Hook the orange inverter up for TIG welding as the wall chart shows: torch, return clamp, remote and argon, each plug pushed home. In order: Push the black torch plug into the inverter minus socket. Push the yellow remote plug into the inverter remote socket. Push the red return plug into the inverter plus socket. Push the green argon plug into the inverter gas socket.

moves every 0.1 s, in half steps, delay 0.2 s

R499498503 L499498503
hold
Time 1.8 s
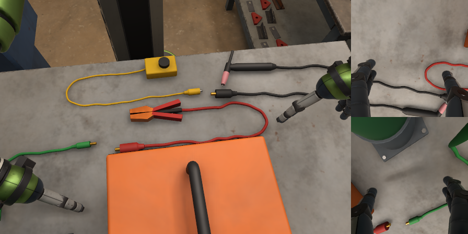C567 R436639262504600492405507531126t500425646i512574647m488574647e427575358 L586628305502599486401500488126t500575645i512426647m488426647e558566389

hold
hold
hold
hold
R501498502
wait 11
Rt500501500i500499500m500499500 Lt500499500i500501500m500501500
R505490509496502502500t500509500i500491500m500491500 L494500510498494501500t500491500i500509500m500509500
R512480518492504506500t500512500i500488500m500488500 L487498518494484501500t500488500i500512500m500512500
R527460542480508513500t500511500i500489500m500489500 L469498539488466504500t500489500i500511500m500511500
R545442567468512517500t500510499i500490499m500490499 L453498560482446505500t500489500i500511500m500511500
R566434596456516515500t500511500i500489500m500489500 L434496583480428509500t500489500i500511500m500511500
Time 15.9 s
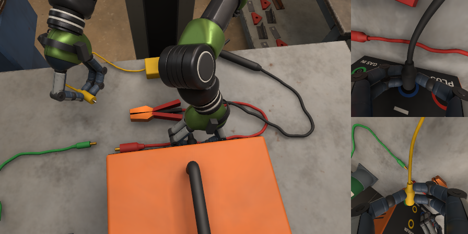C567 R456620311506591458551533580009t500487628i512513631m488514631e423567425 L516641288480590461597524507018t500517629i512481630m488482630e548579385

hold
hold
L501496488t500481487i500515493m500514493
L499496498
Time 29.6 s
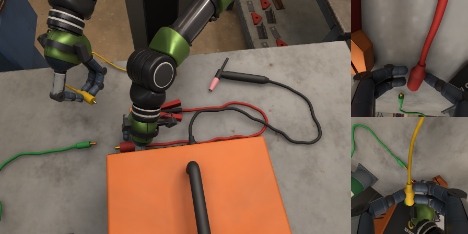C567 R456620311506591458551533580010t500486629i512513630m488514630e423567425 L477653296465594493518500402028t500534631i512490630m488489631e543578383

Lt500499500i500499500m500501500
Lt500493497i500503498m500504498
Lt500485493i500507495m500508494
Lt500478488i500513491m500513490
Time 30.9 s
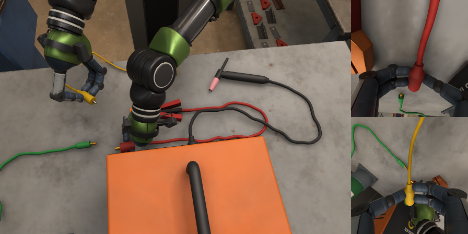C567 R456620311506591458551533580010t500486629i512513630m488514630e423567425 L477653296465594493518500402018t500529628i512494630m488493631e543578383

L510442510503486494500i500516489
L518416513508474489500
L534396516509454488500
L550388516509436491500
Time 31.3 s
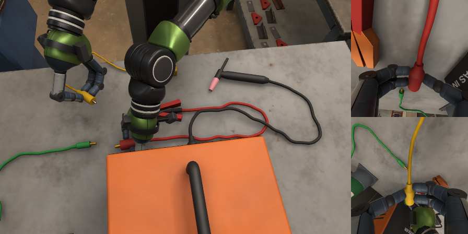C567 R456620311506591458551533580010t500486629i512513630m488514630e423567425 L478646297468594493524501403018t500529628i512494630m488493631e544579385

L570390517507422496500
L585398514504412500500
L600410512502408504500
L610422511501406506500
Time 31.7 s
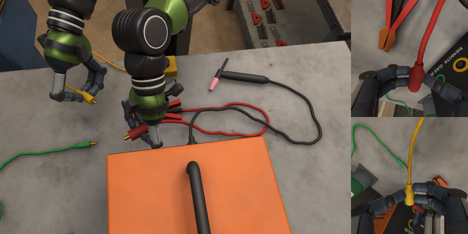C567 R456620311506591458551533580010t500486629i512513630m488514630e423567425 L487629299474596486559504419018t500529628i512494630m488493630e546579388

L619440511499408514500
L627460509499412523500t500482493i500516488m500516488
L632488509497416533500
L632516509498420539500
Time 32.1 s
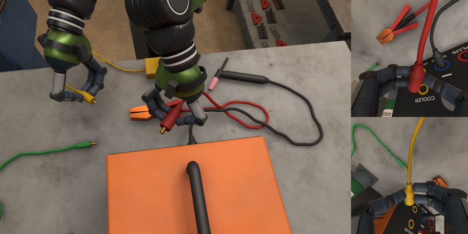C567 R456620311506591458551533580010t500486629i512513630m488514630e423567425 L505618300478594473590510458018t500529628i512494630m488493630e550580392

L615550506501428540500
L590580504503438535500
L557596501506454524500
L530598497505470513500
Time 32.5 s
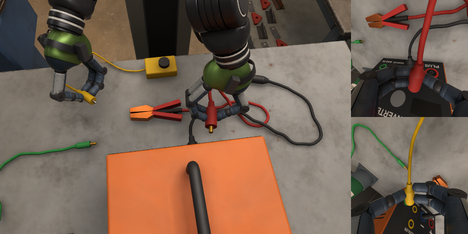C567 R456620311506591458551533580010t500486629i512513630m488514630e423567425 L524624301471588463595531498018t500529628i512494630m488494630e555580401

L511578499505484504500
L504556500
L501530502
hold
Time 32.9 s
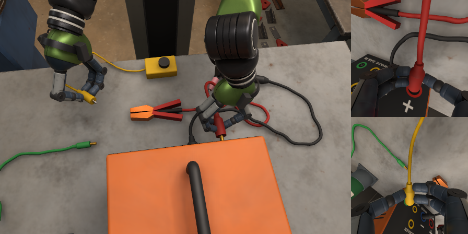C567 R456620311506591458551533580010t500486629i512513630m488514630e423567425 L528637300471587461593536512018t500529628i512494630m488494630e555580401

Lt500482493i500516487m500516488
hold
hold
hold
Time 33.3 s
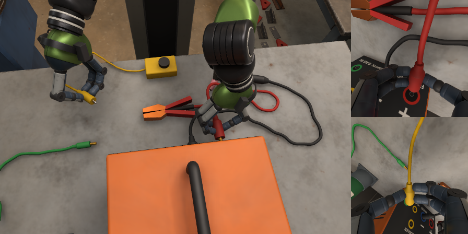C567 R456620311506591458551533580010t500486629i512513630m488514630e423567425 L528639300471588461593536512018t500530628i512495629m488494630e555580401

hold
hold
hold
L503500485503500501500
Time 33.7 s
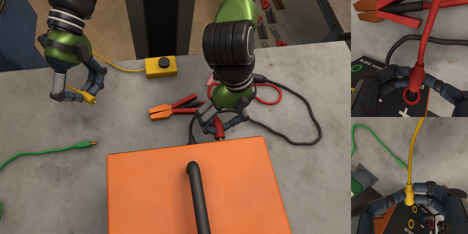C567 R456620311506591458551533580010t500486629i512513630m488514630e423567425 L528639300471588461593536512018t500530629i512495629m488494630e555580401

L504502470504500500500
L505502459505500502500
L505502463
L504500469
L504500478
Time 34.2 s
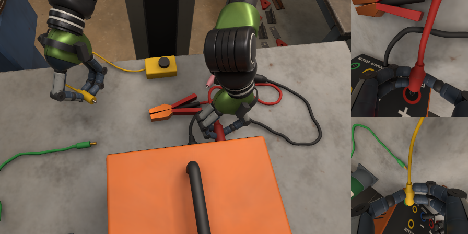C567 R456620311506591458551533580010t500486629i512513630m488514630e423567425 L528640297471588463593536512018t500530629i512495629m488494630e554580397

L504498482
L503498489
L502498492
L502498495
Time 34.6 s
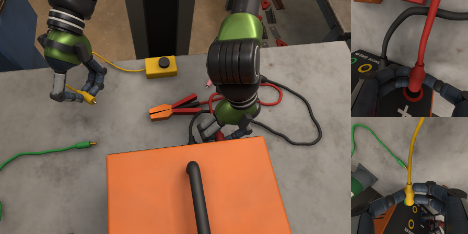C567 R456620311506591458551533580010t500486629i512513630m488514630e423567425 L529640292470588464592536513018t500530629i512495629m488494629e552580392

hold
hold
L502498492
L503498485
L505498479
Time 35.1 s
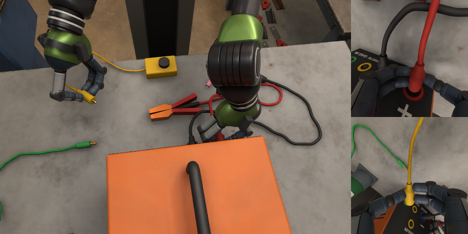C567 R456620311506591458551533580010t500486629i512513630m488514630e423567425 L529640291471588464592536513018t500530629i512495629m488494630e552580392

L504498478
L505498475
L505498472
L504498473
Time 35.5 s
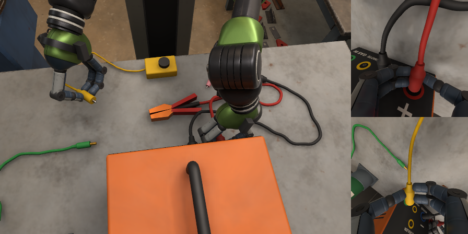C567 R456620312506591458551533580010t500486629i512513630m488514630e423567425 L529640289471589464592536513018t500530629i512495629m488494629e552580389

L503498480
L502498487t500479489i500513493m500514492
L503498496
L500498504
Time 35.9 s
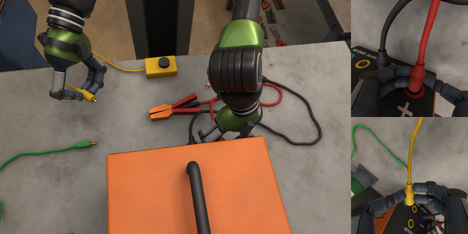C567 R456620312506591458551533580010t500486629i512513630m488514630e423567425 L529640288471589464592536513018t500530629i512495628m488494629e551580388

L500498509
L499498510
hold
Lt500481490i500515491m500515490
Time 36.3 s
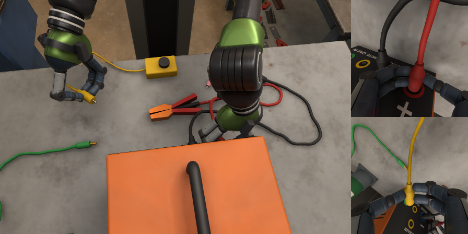C567 R456620311506591458551533580010t500486629i512513630m488514630e423567425 L529640289471588463592536513018t500529628i512494630m488493630e552580390

hold
hold
L500500504t500490496i500508496m500508496
Lt500499500i500501500m500501500
L500496504t500501500i500499500m500498500
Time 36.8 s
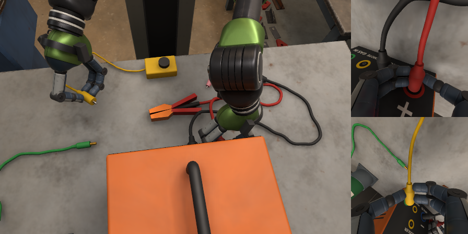C567 R456620311506591458551533580010t500486629i512513630m488514630e423567425 L529640289470588464592536513018t500529628i512494630m488494630e552580390

R501500502502502499500 L501492506t500502502i500497500m500497500
R512504496502506495500 L506484511t500503503i500496499m500496499
R527512490503512489500 L509472518499500498500t500508510i500488499m500488500
R554524478507524478500 L516456530498498492500t500513516i500475505m500475505
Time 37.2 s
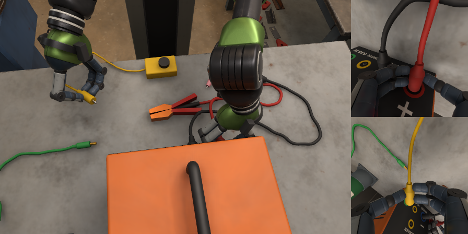C567 R456620311506591459551533580010t500486629i512513630m488514630e423568425 L529639289470588464592536513023t500532629i512492631m488492631e552580390

R578538467510538467500 L524442541497496486500t500517513i500469515m500469515
R603548458515552460500 L538426554496492475500t500512507m500476513
R616554454520562457500 L555418564494490467500
R624556452526568459500 L570416567493488465500t500500501i500495503m500495503
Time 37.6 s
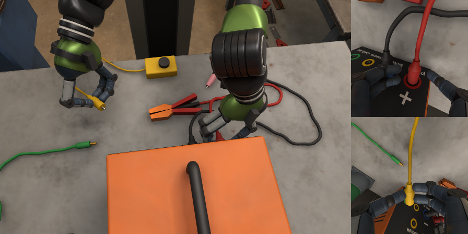C567 R465624307512591461566522572010t500486629i512513630m488514630e425573413 L532632294475589462594532513065t500548645i512466640m488466640e554580396

R625556453531568461500 L580420568495490469500t500496500i500498501m500498501
R617552455537562464500 L580428564498492479500t500494500
R602544461540554469500 L574438558499494485500t500494499
R577532470538540477500 L558454544t500496499
